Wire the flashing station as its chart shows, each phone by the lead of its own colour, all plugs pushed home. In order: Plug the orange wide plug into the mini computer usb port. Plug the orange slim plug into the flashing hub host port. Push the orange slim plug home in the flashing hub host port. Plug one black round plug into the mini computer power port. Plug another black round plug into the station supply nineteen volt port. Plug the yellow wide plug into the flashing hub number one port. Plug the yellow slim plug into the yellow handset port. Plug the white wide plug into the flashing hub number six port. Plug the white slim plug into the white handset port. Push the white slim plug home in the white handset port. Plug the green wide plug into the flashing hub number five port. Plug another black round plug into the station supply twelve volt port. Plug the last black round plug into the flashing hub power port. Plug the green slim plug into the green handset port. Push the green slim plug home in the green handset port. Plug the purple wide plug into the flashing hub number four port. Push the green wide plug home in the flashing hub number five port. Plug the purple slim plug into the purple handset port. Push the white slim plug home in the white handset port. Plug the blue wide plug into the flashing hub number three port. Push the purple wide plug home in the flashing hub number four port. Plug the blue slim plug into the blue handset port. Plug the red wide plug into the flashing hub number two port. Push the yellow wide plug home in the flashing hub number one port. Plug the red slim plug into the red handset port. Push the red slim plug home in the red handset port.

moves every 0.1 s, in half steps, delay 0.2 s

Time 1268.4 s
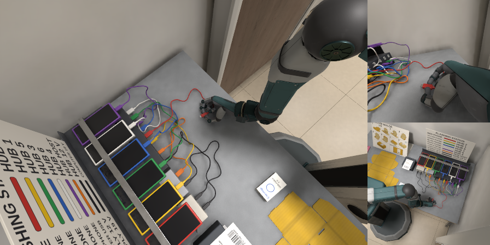C571 R507680312425557467460499592001t517534606i519558607m506544566e555564305

hold
hold
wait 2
R496508493496502505500
R497508495493502508500
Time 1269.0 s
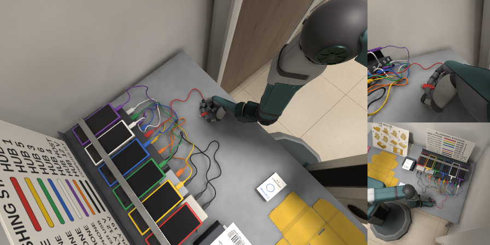C571 R507680312423555468461499592001t517534606i518558608m506543565e555566305

R498508496492504511500
R500508496492504511500
R501508497494502510500
R501508497494502510500
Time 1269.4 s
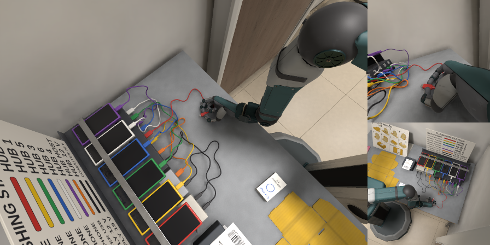C571 R507679312419549468463499593001t517534606i518558608m506543565e556568305

hold
R501508497
hold
hold
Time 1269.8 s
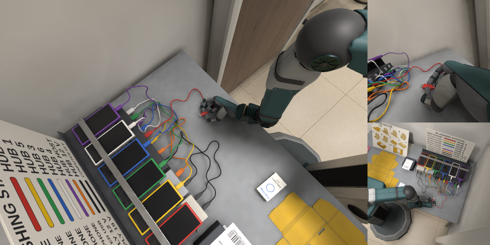C571 R507679312416544468464499593001t517534606i518558608m506543565e556571305

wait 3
R501506497498500496500
R502502499501498493500
R500500500501498490500
R500498500502498492500
hold
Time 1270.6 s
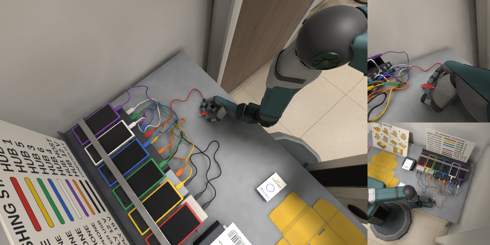C571 R507679313418547468464499593001t517534606i518558608m506544565e556570305

R499498498i500498499m500500501
hold
Rm500500502
hold
